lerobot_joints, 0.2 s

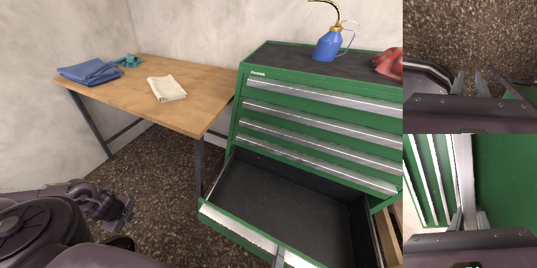R joints -8 31 -80 101 85 6 -69, 351 -116 543, 100 -3 2, 2 0 -100, 24. L joints 77 117 -128 130 -32 -24 7, 206 404 481, 20 0 -98, 96 20 19, 22. Torso joints 430. Base. Head 29 41. Camera 126 42 1149, 66 36 -66, 48 -88 0
{"right_j1.pos": -8.4, "right_j2.pos": 30.9, "right_j3.pos": -79.8, "right_j4.pos": 100.8, "right_j5.pos": 85.0, "right_j6.pos": 6.5, "right_j7.pos": -69.4, "right_grip.pos": 22, "left_j1.pos": 77.1, "left_j2.pos": 117.0, "left_j3.pos": -128.3, "left_j4.pos": 129.9, "left_j5.pos": -32.3, "left_j6.pos": -24.0, "left_j7.pos": 7.0, "left_grip.pos": 20, "t1.pos": 430.5, "forward.pos": 0.0, "left.pos": 0.0, "turn_left.pos": 0.0, "pan.pos": 28.7, "tilt.pos": 41.2}

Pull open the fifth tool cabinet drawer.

{"right_j1.pos": -8.9, "right_j2.pos": 30.9, "right_j3.pos": -80.0, "right_j4.pos": 100.9, "right_j5.pos": 84.9, "right_j6.pos": 7.1, "right_j7.pos": -69.5, "right_grip.pos": 0, "left_j1.pos": 77.1, "left_j2.pos": 117.0, "left_j3.pos": -128.4, "left_j4.pos": 129.9, "left_j5.pos": -32.2, "left_j6.pos": -24.0, "left_j7.pos": 7.0, "left_grip.pos": 20, "t1.pos": 430.7, "forward.pos": 0.0, "left.pos": 0.0, "turn_left.pos": 0.0, "pan.pos": 28.6, "tilt.pos": 41.3}
